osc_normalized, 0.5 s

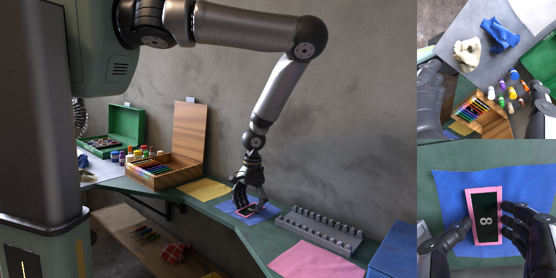R 286 -453 18, 0 0 -100, 47 88 0, 43, tips 0 -31 145, 23 29 147, 0 29 147, -23 29 147. L 368 372 303, -1 0 -100, 97 25 -1, 126, tips 0 76 145, 23 -74 147, 0 -74 147, -23 -74 147. Base. Camera -543 -585 454, 92 32 -24, 33 -94 2

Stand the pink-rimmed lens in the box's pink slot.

[-0.010, 0.019, -0.001, 0.003, -0.009, 0.190, 0.33, 0.000, 0.000, 0.000, 0.000, 0.000, 0.000, 0.000, 0.000, 0.000, 0.000, 0.000, 0.000, 0.000, 0.000, 0.000, 0.000, 0.000, 0.000, -1.00, 0.000, 0.000, 0.000, 0.000, 0.000, 0.000, 0.000, 0.000, 0.000, 0.000, 0.000, 0.000, 0.000, 0.000, 0.000]
